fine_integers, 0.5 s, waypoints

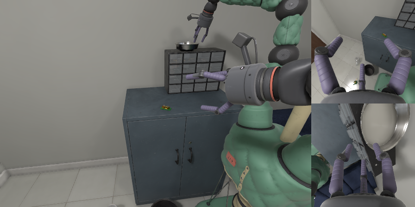R 193 -588 1351, 12 -42 -90, 21 -88 44, 57. L 437 61 1284, 47 -82 -31, -75 -56 36, 102. Camera 607 418 1436, -11 -88 -47, -99 14 -2
19309,-58806,135073,26764,3192,1054,5709,43682,6068,128428,19504,-6733,11275,10200

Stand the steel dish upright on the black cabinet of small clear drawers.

17951,-54466,138055,25308,2985,1464,10200,43582,6168,128467,19488,-6732,11295,10200
